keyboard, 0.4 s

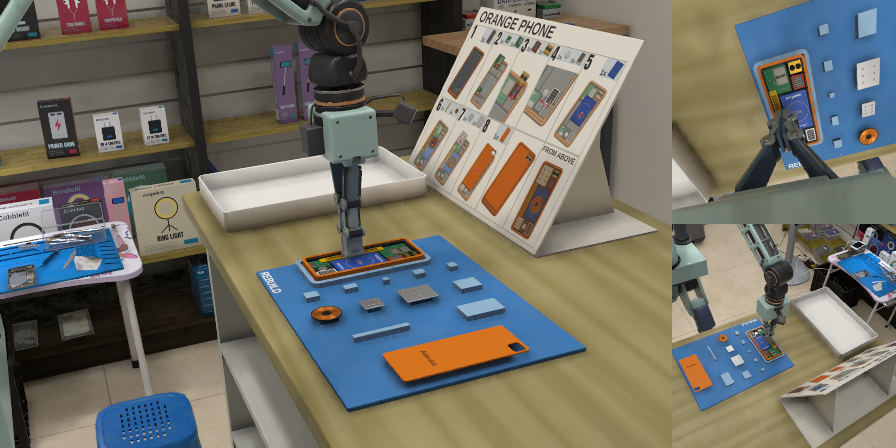R -8 436 1043, 2 100 -4, 33 -5 -94, 0. Camera 467, -2 36 93, 100 7 0

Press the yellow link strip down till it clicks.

> a1 r15 s1
